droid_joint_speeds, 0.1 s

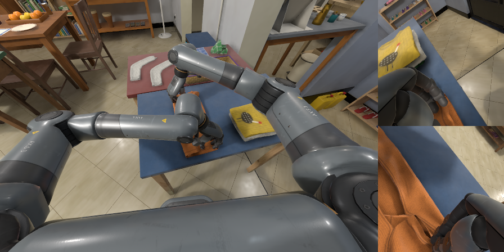R joints 72 30 -60 73 93 -85 -63, 605 -18 39, 13 -26 -96, -43 85 -29, 0, tips 16 42 125, 24 49 125, 6 54 126, -13 47 121. L joints 63 36 -73 128 64 -65 22, 345 -111 28, -11 12 -99, -14 98 14, 31, tips 17 -23 124, 26 -71 125, 6 -71 124, -15 -71 121. Torso joints 536. Camera 122 -7 500, 57 -6 -82, -10 -99 0

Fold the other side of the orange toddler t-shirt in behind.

[0.16, 0.06, -0.21, -0.01, 0.21, 0.12, 0.00, 1.00, 0.000, 0.000, 0.000, 0.000, 0.000, 0.000, 0.000, 0.000, 0.000, 0.000, 0.000, 0.000, 0.03, -0.03, 0.02, -0.01, 0.02, -0.02, 0.02, 0.68, 0.000, 0.000, 0.000, 0.000, 0.000, 0.000, 0.000, 0.000, 0.000, 0.000, 0.000, 0.000, -0.014]
